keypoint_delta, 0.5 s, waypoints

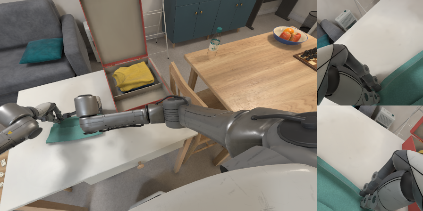R -323 664 439, -5 100 -1, -28 0 96, 0, tips 17 42 136, 26 56 136, 6 57 136, -11 51 131. L -500 665 406, 5 100 0, 9 0 -100, 0, tips 17 -41 135, 27 -56 136, 7 -57 136, -11 -51 131. Base. Head -24 53. Camera 683, 0 80 60, 100 0 0

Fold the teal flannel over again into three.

R501494489498501514498499514t502519494i497488496m500494497r500501500 L500496490500501512500499512t502483494i496512495m499505498r500500500 B499500500
